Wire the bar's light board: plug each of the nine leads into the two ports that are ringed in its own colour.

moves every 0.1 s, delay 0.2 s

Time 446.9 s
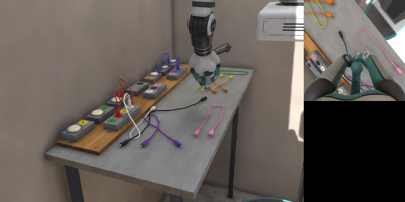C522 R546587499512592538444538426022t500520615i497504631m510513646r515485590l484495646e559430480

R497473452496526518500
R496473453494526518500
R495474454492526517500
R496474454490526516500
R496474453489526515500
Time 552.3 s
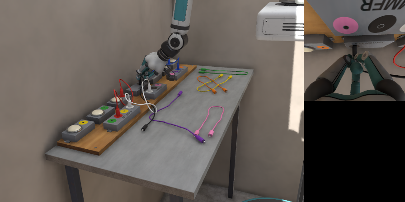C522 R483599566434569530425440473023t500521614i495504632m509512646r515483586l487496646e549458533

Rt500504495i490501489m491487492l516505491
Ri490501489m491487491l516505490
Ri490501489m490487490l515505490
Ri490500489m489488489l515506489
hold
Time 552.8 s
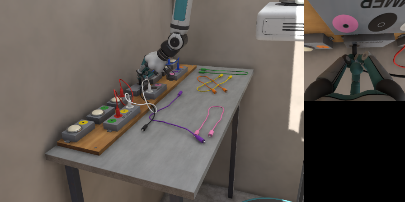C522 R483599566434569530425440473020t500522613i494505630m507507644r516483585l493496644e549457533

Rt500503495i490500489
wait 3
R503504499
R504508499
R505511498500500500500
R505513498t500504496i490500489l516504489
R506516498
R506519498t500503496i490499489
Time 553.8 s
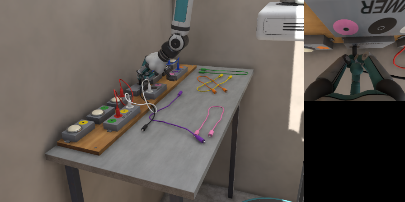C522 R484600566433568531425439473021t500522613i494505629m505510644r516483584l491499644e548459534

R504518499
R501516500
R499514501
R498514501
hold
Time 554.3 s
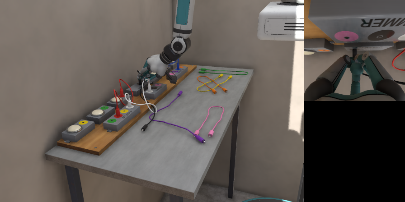C522 R485601565432566532426438472024t500522613i494505629m500516644r516483585l487506644e547461534

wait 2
R499509502
R498504502
R498499502
R498496502
R499498501i490500488l518502489
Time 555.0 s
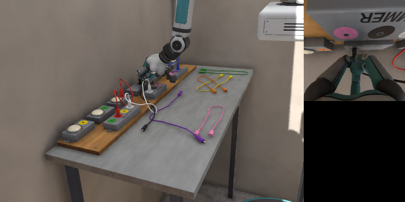C522 R484600565433567531426439473022t500522612i494505629m502512644r516483585l488502644e548460534

R501500500t500503496m490488490l515505489
Rt500503497m489489490l514507490
Ri490500488
Rt500502499i492499492m501501498l499499498
Rt500502500m505506500l492497500
Rt500502498m506506500
Rm506506500l492497500
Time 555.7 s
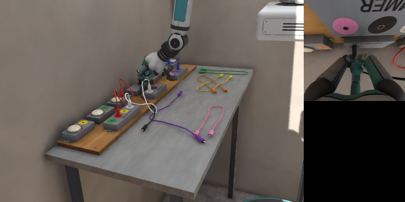C522 R483599566434568531425440473021t500522613i495505630m506509643r515483585l491498643e548458533

Rm502502502l497499502
Rm498498502l502500502
Rt500502498m496495501l505502501
Rm497497501l504501501
Rt500502499m499499502l501500502
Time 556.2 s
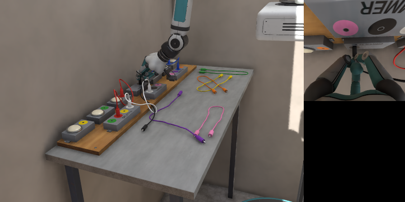C522 R484600566434569531425440473025t500522614i495505630m511514644r515483585l483495645e548458533

hold
R501499501m500501503
hold
Rt500502497m499500501
R502497499t500502496m498499498
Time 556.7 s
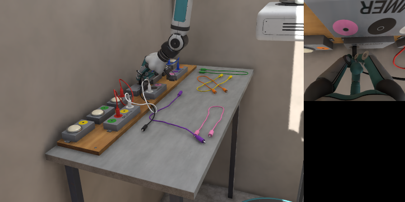C522 R483600566434569531425440473024t500522615i495504631m509512648r515483586l486495647e548458533

R506487494m499499498
R511474488499500499500m500500498
R514463476496500495500t500502498m501500499
R513458465492501491500
R509458457489503487500t500502498
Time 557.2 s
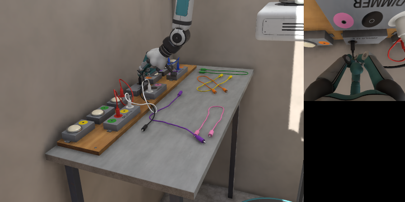C522 R486592562435570530424440474023t500521614i495504630m508511646r515483585l486495647e550453531

R506461453487504484500t500502498
R503464451485505482500m500500501l501500500
R502467450483507481500
R500469449482508480500t500502497
R498470448483508478500
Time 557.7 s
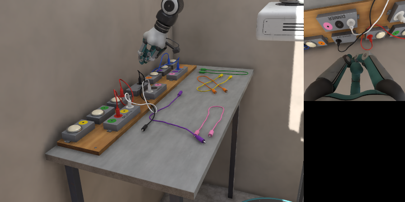C522 R490573538457589516410458491023t500521614i495504631m508511647r515483585l486495647e562429514

R496472448482507477500
R496473449482507476500
R496474448482507474500
R496476448483506473500t500502498
R495479451486503476500t500502499
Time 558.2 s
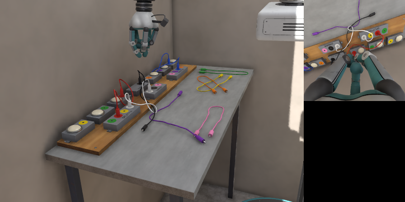C522 R489558511496599490401497512023t500521614i494504630m508511647r515483585l487495647e565425504

R496482457488500481500
R498486466492499488500
R499490476496498494500
R500494487498498498500t500502497
R501497496499499499500
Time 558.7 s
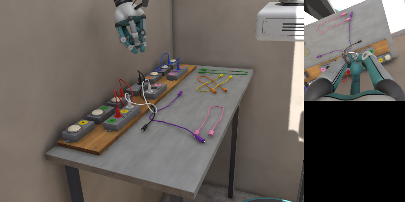C522 R488549488528591471406533512023t500521614i495504631m508511647r515483585l487495647e555433499

Rt500502497
hold
hold
Rt500502498
Rt500502499
R502499501
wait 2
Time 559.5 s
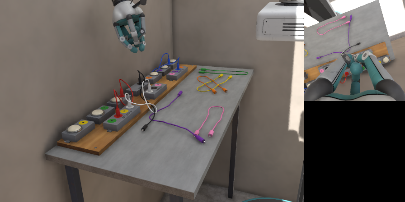C522 R487548486530591470407534510023t500521614i495504630m508511647r515483585l487495647e554434498

Rt500502497
hold
Rt500502497
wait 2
Rt500502498
hold
Rt500503499
hold
R503503501498503500500
R505512503493509500500t500502497
R508520505488516500500t500502496
R510526506485523500500
R510528506484529500500t500502497
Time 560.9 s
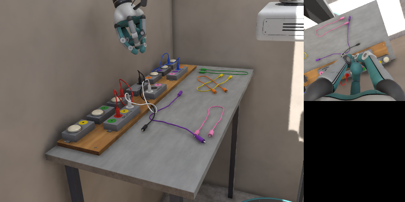C522 R488550486528589465407535514023t500522615i495504631m508511647r515483586l487495647e553435500

R511530506484531500500
R511530506486532499500t500502498
R511532505489533498500
R511535504492534497500
R511538504494534496500
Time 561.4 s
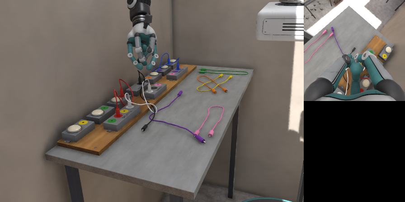C522 R492565488502575434424544547023t500521615i494504630m508511647r515483585l487495647e552439512

R512540505497531494500t500502497
R511542505499527493500
R509539504500519494500
R506532502500510495500
R503520501
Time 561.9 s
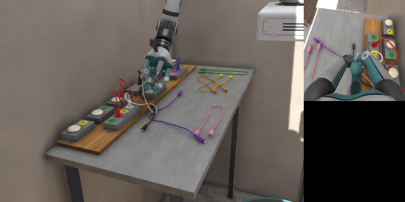C522 R496586490470570435465555576023t500521614i495504631m508511647r515483585l487495647e548446518

R502508501t500502498
Rt500502498
Rt500503499
hold
R501499500
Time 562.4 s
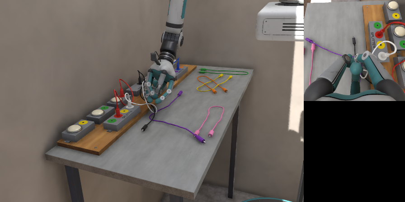C522 R498596491468572438475556579023t500521615i494504630m508511647r515482585l487495647e545453520

Rt500502497
Rt500502496
hold
Rt500502497
hold
Rt500502498
hold
R501500500
R499502497500502500500
R497506493500503500500t500502497
R495511487500503500500
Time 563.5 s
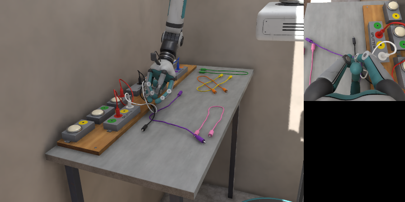C522 R498596491468572438474556579023t500521614i495504631m508511647r515483585l487495647e545453520

R493516482500503500500t500502497
R491519480
R491519481t500502498
R492520484500499500500
R494520487500498500500t500502498
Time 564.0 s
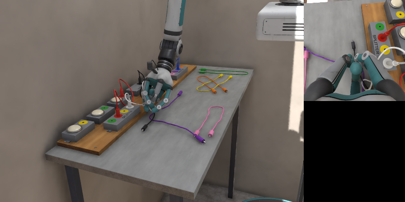C522 R494603483465572440478556580023t500521614i495504630m508511647r515483585l487495647e540459514

R497516492t500502498
R500511497
R501507500
R501505501t500502497
Rm500502500l499501500
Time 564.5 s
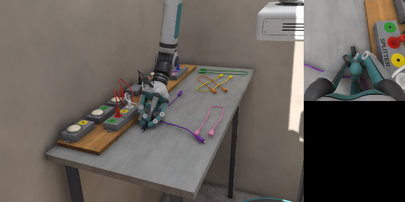C522 R491613477467572439477556579023t500521614i495504631m508511647r515483585l487495647e535469510

Rm500504501l498504500
Rm499507502l496506500
Rm499509503l494508500
Rt500502498m499511503l493509501
Rt500504495i492500492m492496497l508509496
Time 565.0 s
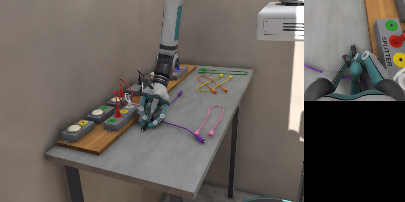C522 R490614477466572439477556579022t500521614i495504630m509509646r515483585l488494646e535470511

Ri490501488m488488489l515508489
Rl513506491
Rm491493492l509507492
Rt500503495m491495494l508508493
hold
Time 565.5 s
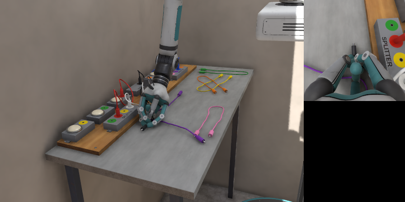C522 R490614477466572439477556579020t500522613i495505630m506507643r516483585l491497643e535470511

Rl507508494
hold
hold
hold
R501497501
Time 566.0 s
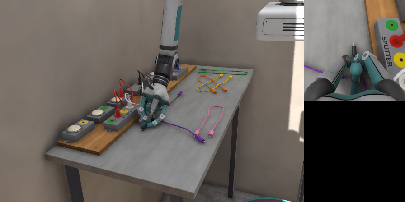C522 R490614477466572439477556579020t500522612i494505629m505507643r516483584l491497643e535470511

R501492501
R501479502501500502500
R502466505502499503500
R503455513508494504500
R504450520515488505500
